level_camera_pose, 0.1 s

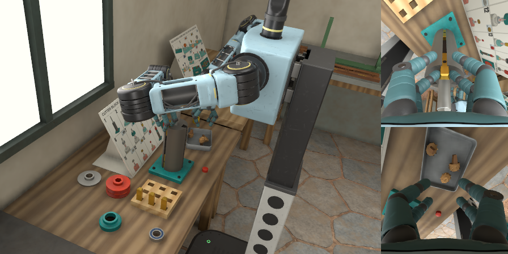R 149 823 1364, 0 100 0, 97 0 24, 44, tips 19 -30 131, 19 30 131, -19 30 131, -19 -30 131. L -20 710 1134, 16 98 13, -62 0 79, 23, tips 19 20 131, 19 -20 131, -19 -15 130, -19 15 130. Base. Camera 954, 6 53 85, 99 -11 0
R537706591500600500597500524044t500500500i500500500m500500500r500500500 L495677533516598513438500579023t500500500i500500500m500500500r500500500 B500500500

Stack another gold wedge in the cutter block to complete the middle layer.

L495676533516598513438500579029t500503500i500497500m500497500r500503500
